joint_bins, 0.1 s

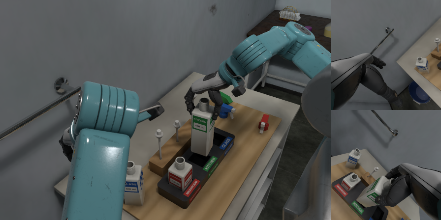R joints 118 27 -76 117 77 -94 77, 469 -43 267, -1 1 -100, 98 21 -1, 49, tips 15 14 124, 21 78 125, 4 78 125. L joints 127 65 -70 110 88 -100 44, 476 317 358, 0 0 -100, -100 0 0, 96, tips 15 12 123, 21 -106 124, 4 -106 125. Torso joints 213. Base. Camera 135 484 764, 53 -58 -62, -76 -65 -4

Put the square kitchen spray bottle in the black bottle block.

122 131 123 132 118 129 136 90 128 128 128 128 128 128 128 128 128 128 128 128 128 128 128 128 255 128 128 128 128 128 128 128 128 128 128 128 128 128
